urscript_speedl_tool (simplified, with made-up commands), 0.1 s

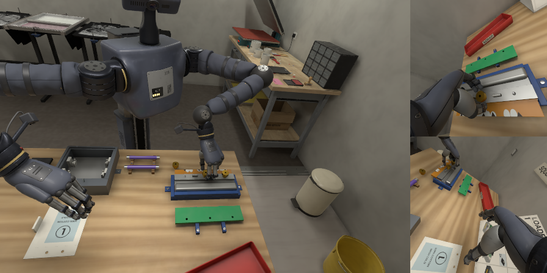R -278 473 294, 0 100 0, 100 0 -9, 96, tips 15 -12 123, 21 106 124, 4 106 125, -13 107 122, -28 104 102. L 83 601 543, 1 100 0, -48 0 88, 34, tips 15 -23 124, 24 -71 125, 6 -71 125, -10 -40 62, -22 -40 56. Base. Camera 670, 8 61 78, 99 -13 0

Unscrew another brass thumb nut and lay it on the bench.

right: speedl(in_tool([0.000, 0.000, 0.000, 0.00, 0.00, 0.00]), a=5)
right: rq_move(0)
right: set_thumb([0.000, 0.000, 0.000])
right: set_index([0.000, 0.000, 0.000])
right: set_middle([0.000, 0.000, 0.000])
right: set_ring([0.000, 0.000, 0.000])
right: set_little([0.000, 0.000, 0.000])
left: speedl(in_tool([0.002, 0.004, -0.006, 0.03, -0.06, 1.93]), a=5)
left: rq_move(165)
left: set_thumb([0.000, 0.000, 0.000])
left: set_index([0.000, 0.000, 0.000])
left: set_middle([0.000, 0.000, 0.000])
left: set_ring([0.000, 0.000, 0.000])
left: set_little([0.001, 0.001, 0.012])
set_base([0.000, 0.000, 0.00])
